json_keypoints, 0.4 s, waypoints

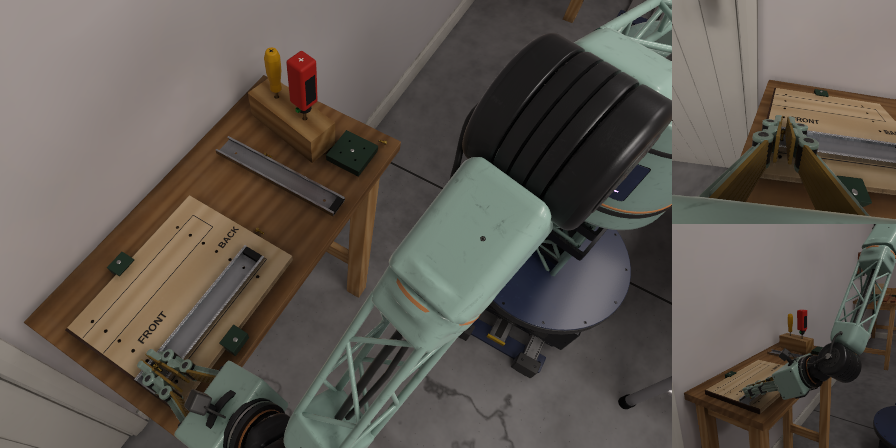R 1015 -316 53, 18 -86 -47, -98 -21 1, 8. Base. Camera 973 46 907, -35 -35 -87, -70 71 0
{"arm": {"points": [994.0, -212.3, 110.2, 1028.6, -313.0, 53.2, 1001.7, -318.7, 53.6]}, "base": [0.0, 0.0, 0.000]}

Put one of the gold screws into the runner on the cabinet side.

{"arm": {"points": [994.3, -208.4, 111.2, 1027.3, -308.8, 53.0, 1002.4, -314.1, 53.6]}, "base": [0.1, 0.0, 0.001]}
